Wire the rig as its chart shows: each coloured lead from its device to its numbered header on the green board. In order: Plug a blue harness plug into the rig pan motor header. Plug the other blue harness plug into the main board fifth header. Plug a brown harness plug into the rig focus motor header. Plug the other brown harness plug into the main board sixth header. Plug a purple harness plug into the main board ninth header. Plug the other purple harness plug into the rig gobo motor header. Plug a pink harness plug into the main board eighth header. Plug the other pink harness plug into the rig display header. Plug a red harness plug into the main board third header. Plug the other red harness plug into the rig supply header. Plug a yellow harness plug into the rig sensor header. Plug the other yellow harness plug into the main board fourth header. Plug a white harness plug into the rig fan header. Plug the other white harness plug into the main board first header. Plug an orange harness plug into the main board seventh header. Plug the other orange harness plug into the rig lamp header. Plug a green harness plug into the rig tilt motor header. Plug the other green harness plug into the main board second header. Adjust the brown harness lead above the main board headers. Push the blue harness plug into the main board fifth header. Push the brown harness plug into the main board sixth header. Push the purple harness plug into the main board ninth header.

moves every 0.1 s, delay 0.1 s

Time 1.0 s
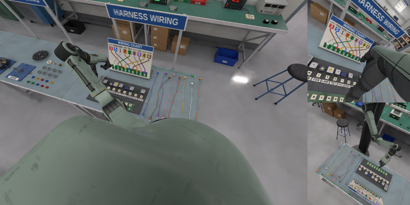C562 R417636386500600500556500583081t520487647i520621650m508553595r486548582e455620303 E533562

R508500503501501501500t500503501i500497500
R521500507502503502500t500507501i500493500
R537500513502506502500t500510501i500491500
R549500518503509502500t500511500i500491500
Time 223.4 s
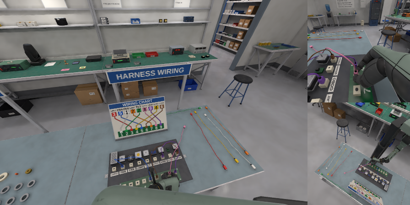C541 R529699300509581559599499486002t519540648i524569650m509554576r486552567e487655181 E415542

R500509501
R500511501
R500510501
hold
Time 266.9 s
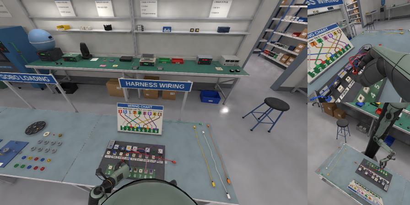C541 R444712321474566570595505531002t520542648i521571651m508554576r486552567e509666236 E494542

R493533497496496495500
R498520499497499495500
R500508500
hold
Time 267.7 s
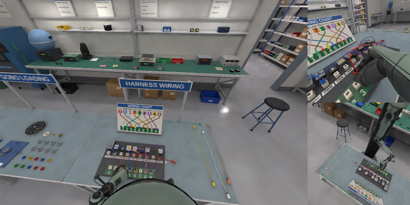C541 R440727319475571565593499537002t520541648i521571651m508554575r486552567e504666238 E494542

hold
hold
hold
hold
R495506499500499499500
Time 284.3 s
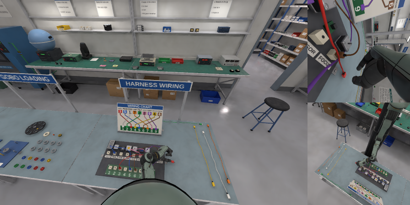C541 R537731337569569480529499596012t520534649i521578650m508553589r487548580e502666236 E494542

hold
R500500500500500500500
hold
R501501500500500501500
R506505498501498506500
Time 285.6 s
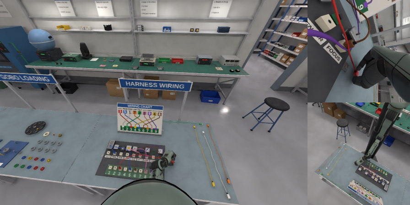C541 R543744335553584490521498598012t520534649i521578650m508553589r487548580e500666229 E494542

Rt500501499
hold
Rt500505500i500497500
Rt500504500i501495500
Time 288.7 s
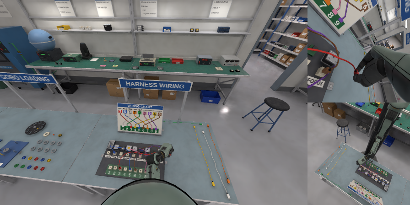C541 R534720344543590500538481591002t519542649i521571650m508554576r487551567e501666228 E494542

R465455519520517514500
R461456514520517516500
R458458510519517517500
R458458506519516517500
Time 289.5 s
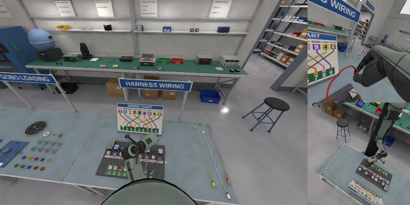C541 R498681353508589545587471541002t519541649i521571650m508554576r487551567e503666236 E494542

R463457484519514523500
R465459481518514523500
R468463481516513523500
R476471485512510519500
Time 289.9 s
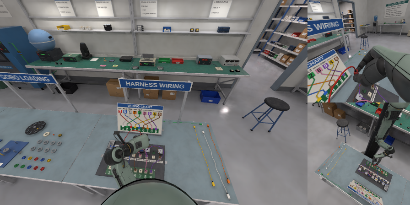C541 R481662347493572569599495516002t519541649i521571650m508554576r487551567e502666239 E494542

R484481490507506513500
R492490496504503507500
hold
R500500500
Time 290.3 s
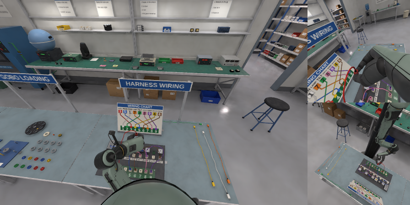C541 R475654343488563577599510507002t519541649i521571650m508554576r487551567e500666241 E494542

hold
hold
R499500500
hold
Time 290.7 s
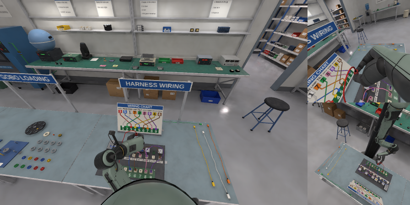C541 R475654343488563577599510508002t519541649i521571650m508554576r487551567e500666241 E494542

hold
R500503500
R500507500e500507500
R500512500e499514501
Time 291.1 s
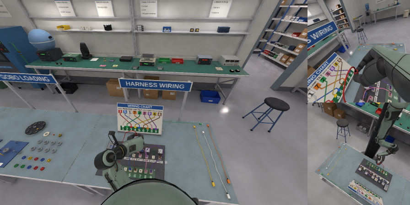C541 R475655343488563577599510508002t519541649i521571650m508554576r487551567e500666241 E494542

R500516500e499519501
R500521500e500520500
R500525500e502521498
R500525500e502520498
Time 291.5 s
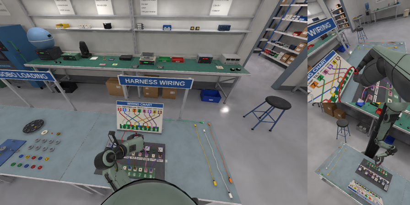C541 R475655343488563577599510508002t519541649i521571650m508554576r487551567e500665241 E494542

R500522500e501520499
R500520500t503515495i502487496e500520500
R500520500e500520500
R500519500e499520501
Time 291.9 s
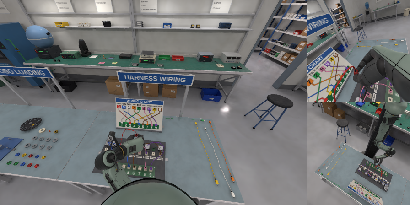C541 R475656343488563577599510508002t519542648i521571650m508554576r487551567e500665240 E494542

R501519500e499520501
R501520500e500520500
R500520500e500520500
R500520500e500520500
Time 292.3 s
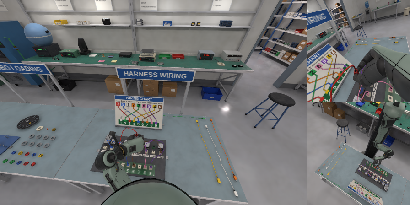C541 R475656343488563577599510508002t520542648i521572650m508554576r487551567e500665240 E494542

R500519500e499520501
R500520500e499520501
R500520500e500520500
R500520500e500520500
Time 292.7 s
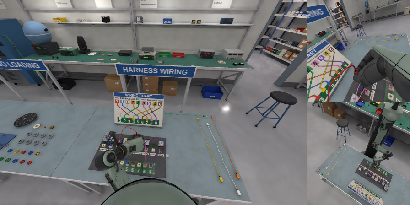C541 R475656343488563577599510508002t520542648i521572650m508554576r487551567e500665240 E494542

R500520500e500520500
R500519500e499520501
R500520500e500520500
R500519500e500520500
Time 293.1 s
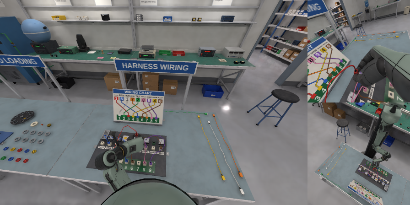C541 R475656343488563577599510508002t520542648i521572650m508554576r487551567e500665240 E494542

R500520499e500520500
R500519500e499520501
R500517500e498520502
R500512500e497518503
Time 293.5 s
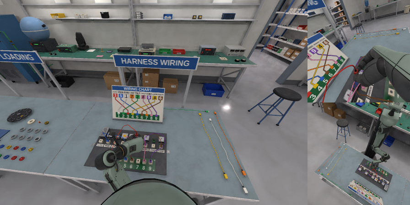C541 R475656343488563577599510508002t520542648i521572650m508554576r487551567e500665240 E494542

R500507500e498511502
hold
hold
hold
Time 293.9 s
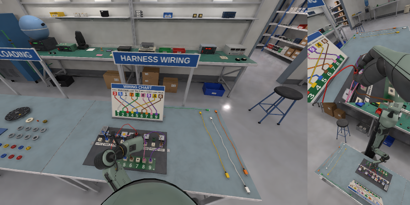C541 R475654343488563577599510508002t520542648i521572650m508554576r487551567e500666241 E494542

hold
hold
R487501501500497500500
R472501503499495500500
R458501506499493499500
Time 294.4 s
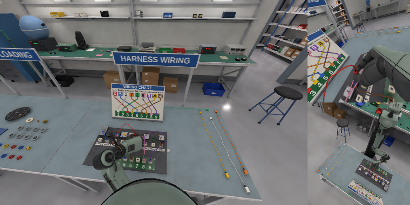C541 R471654343485563576599510511002t520542648i521572650m508554576r487551567e499666242 E494542

R447501508499491499500
R441501508499490499500
R439500507499490499500
R439500507498491499500
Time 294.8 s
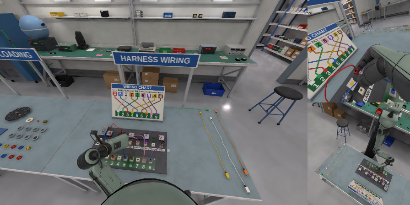C541 R447655347478564573597508523002t520542648i521572650m508554576r487551567e489665249 E494542

R439501508498492498500
R438504508497493496500
R440509508496493495500
R449520507496494494500
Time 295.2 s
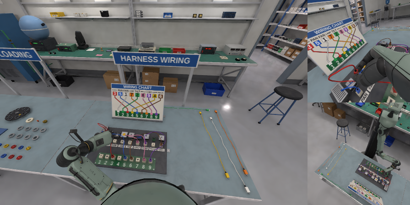C541 R420656350474568568595504532002t520542648i521572650m508554576r487551567e473661257 E494542

R461530505496496495500
R479530502497497497500
R494525501
R501515500
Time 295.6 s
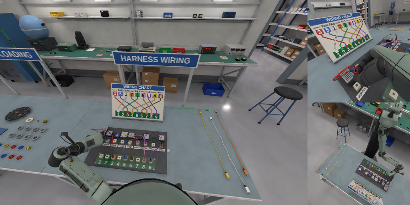C541 R406668352476573564593499537002t520542648i521572650m508554576r487551567e463656261 E494542

hold
Rt501514496i503484495
hold
R500501500
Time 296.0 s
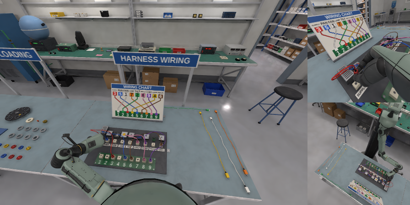C541 R406670352475573563593499537002t520542648i522571650m508554576r487551567e464657260 E494542

R495505499501501499500
R491510499501502498500
R490513499501502498500
R492513499501501498500
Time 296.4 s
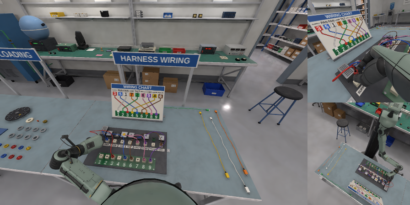C541 R403673352477573565593497536002t519542649i522571650m508554576r487551567e463656260 E494542

R496509499501501499500
R500506500
R502505501
R502505502
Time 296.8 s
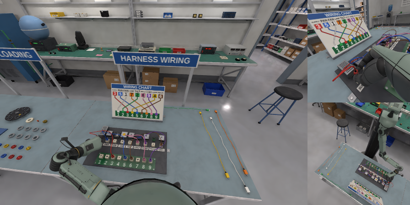C541 R402677352479572566594496534002t519542649i522571650m508554576r487551567e461655261 E494542

R501504502
R501504501
R501504501
R500505501
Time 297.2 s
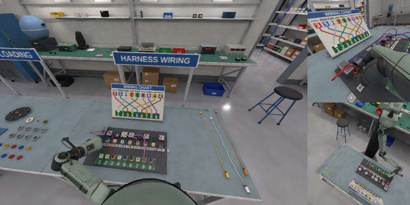C541 R402679352479572566594496534002t520541649i522570650m508554576r487551567e461656261 E494542

hold
hold
R501505501t501519494i502482494
R501507501t502524491i503477491
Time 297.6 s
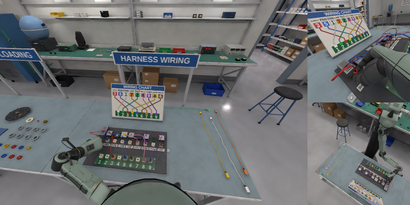C541 R402679352479572566594496534002t520541649i522570650m508554576r487551567e461656261 E494542

R501509502t502525491
R501510502
R501512502i505476490
R500513502i504476490
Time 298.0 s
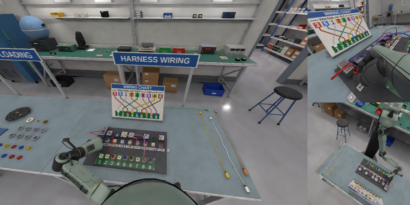C541 R402680353479572566594496534001t520542649i521570650m508554576r487551567e461656261 E494542

R500510502
R500509502
R500508502
R500506502
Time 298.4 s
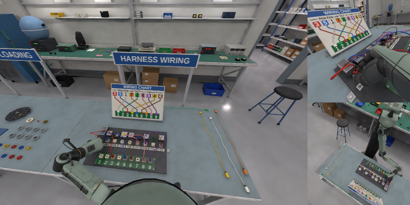C541 R402681353479571567594496534001t520542648i521570650m508554576r487551567e461656261 E494542

R500504501
R501502501
hold
hold
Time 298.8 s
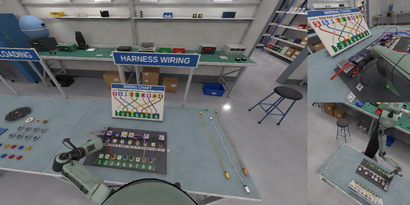C541 R402681352479572566594496535001t520542648i521570650m508554576r487551567e462656260 E494542

Rt502519494i503482494
Rt500506498i501494498
Rt500499500i500501500
hold
R500502501
Rt500499500i500501500
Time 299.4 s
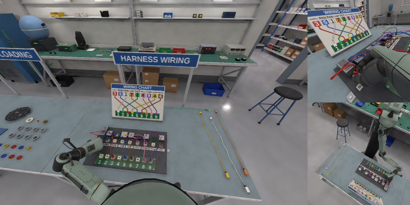C541 R402681352479572566594496534004t520540649i521572650m508554576r487551567e462656260 E494542

Rt499497500i499503500
Rt499494500i499505500m500499503r500499503
Rt499494500m500498505r500497507
Rt499495500m500499509r500497508
Rt499497500m500501506r500499507
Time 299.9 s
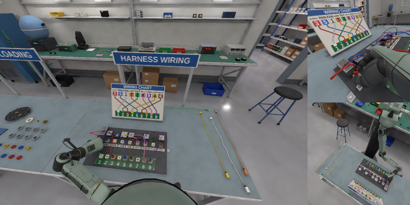C541 R402681352479572566594496534011t520535649i521577650m508553579r487550571e462656260 E494542

Rt499500500m500500503r500500505
R501498499t500502500m500500503
R503490493m500500503r500500502
R504479486
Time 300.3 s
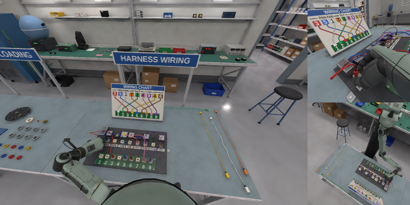C541 R403681352479572566594496534013t519533649i520578650m508552585r487548578e462656260 E494542

R506465480m500500503
R510456478
R522456483501500501500
R536462490501500502500
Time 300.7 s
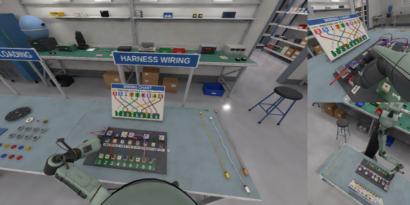C541 R406667344479572566594496535012t519535649i520578650m508552589r487548579e463657257 E494542

R549475496500500500500
R557487499500500498500
R559495501499501496500
R559498501498502494500
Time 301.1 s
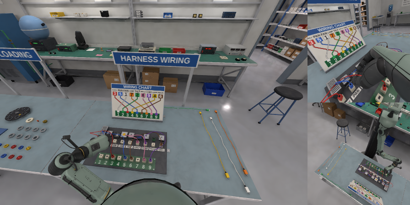C541 R425655341477572565593497536012t519535649i520578650m508552589r487548579e475662254 E494542

R556499501497503493500
R552500500497504493500
R540500500498503494500
R527500500499503495500
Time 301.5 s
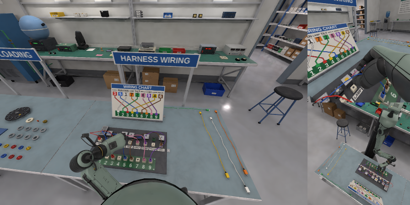C541 R450654341486577563594490533012t519535649i520578650m508552589r487548579e488665249 E494542

R513501500
R504500501500501499500
R501500501
R500500500
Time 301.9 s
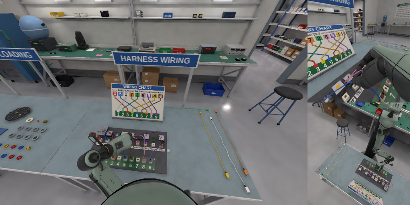C541 R457654341490578562594487531012t519535649i520578650m508552590r487548579e491665248 E494542

hold
B493500500
B480500500
B467500500
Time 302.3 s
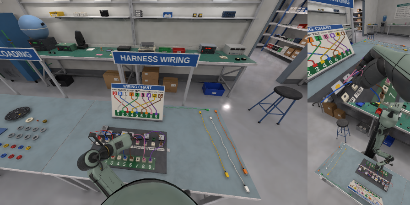C542 R457655340491578562594487531012t519535649i520578650m508552590r487548579e490665248 E494542

B457500501
B451500501
B450500501
B453500501
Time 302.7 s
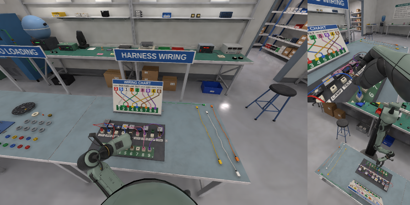C541 R457654341490578562594487531012t519535649i520578650m508552590r487548579e490665251 E494542

B460500500
B471500500
B484500500
hold
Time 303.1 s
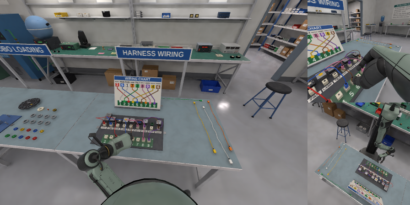C541 R457654341490578562594487531012t519535649i520578650m508552590r487548579e490665250 E494542

hold
hold
hold
hold
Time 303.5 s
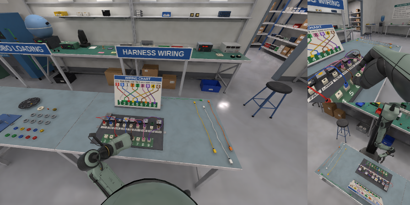C541 R457655341490578562594487531012t519535649i520578650m508552590r487548579e490665248 E494542

hold
hold
hold
hold
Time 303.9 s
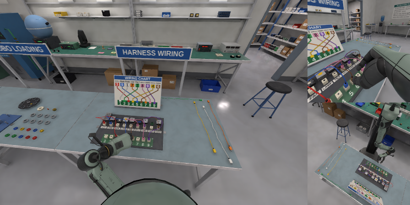C541 R457655341490578562594487531012t519535649i520578650m508552590r487548579e490665248 E494542

R513499500499501498500
R528499500498503496500
R543500500496504495500
R554500501495506494500
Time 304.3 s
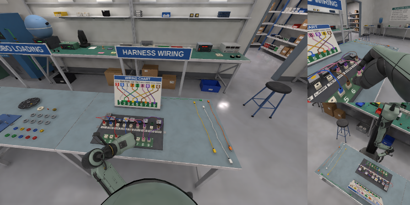C541 R466654341495580560594484529012t519535649i520578650m508552590r487548579e493665247 E494542

R559499501494508493500
R560499501493509492500
R560499501492510492500
R561499501492511492500
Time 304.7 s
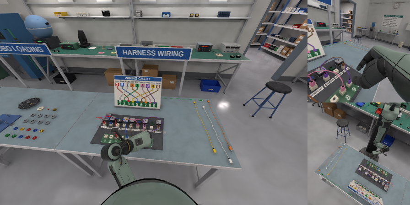C541 R492654341509585551595477521012t519535649i520578650m508552590r487548579e498666244 E494542

R561499501492512492500
R561499502491513493500
R561499502490513494500
R561499503489513494500
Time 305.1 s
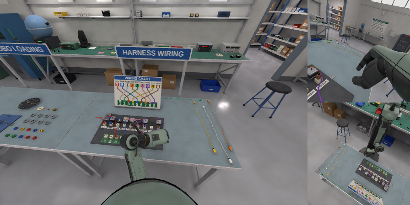C541 R520654340525590536595470508012t519535649i520578650m508552590r487548579e498666248 E494542

R562499503488513495500
R562499503488513496500
R562499503487512496500
R563500503485511497500
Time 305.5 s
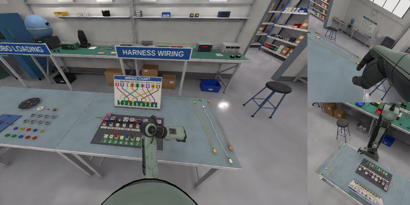C541 R548654340534593513594466496012t519535649i520578650m508552590r487548579e500664259 E494542

R563503504483510499500
R562506504481509501500
R559509504480508502500
R555511504480507504500
